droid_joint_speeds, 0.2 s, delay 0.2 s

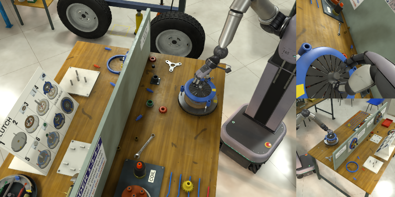R joints 146 21 -4 116 50 18 -53, 506 -266 154, 1 2 -100, 93 -36 0, 34, tips 12 16 105, 19 62 105, 5 63 105, -8 34 55. Torso joints 798. Base. Camera 1405 202 1244, -46 -43 -78, -68 73 0

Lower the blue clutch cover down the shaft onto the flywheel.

[0.01, -0.01, 0.00, 0.00, 0.01, -0.01, 0.00, 0.58, 0.000, 0.000, 0.000, 0.000, 0.000, 0.000, 0.000, 0.000, 0.000, 0.000, 0.000, 0.000, 0.000, 0.000, 0.000, 0.00]
